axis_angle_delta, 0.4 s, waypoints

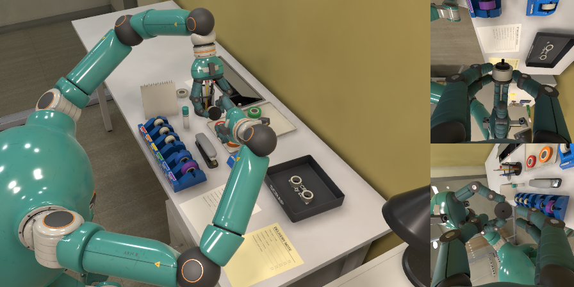R 542 -20 312, -11 91 -39, 3 -39 -92, 48, tips 0 -33 145, 12 32 147, -12 32 146. L 534 27 300, 3 -41 -91, 99 12 -3, 31, tips 0 24 145, 12 -23 146, -12 -25 147. Base. Camera 303 -826 985, 20 71 -68, 96 -27 0

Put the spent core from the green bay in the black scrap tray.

right position: -0.6 3.0 -1.4; rotation: -0.68 0.18 -0.71 0.7; gripper: 3.7; thumb: 0.0 0.7 0.0; index: 0.0 -0.9 -0.1; middle: 0.0 -0.8 0.0
left position: 0.0 0.0 0.0; gripper: 1.6; thumb: 0.0 -1.8 -0.6; index: 0.0 1.4 -0.4; middle: 0.0 1.6 -0.5
base: 0.0 0.0 0.0
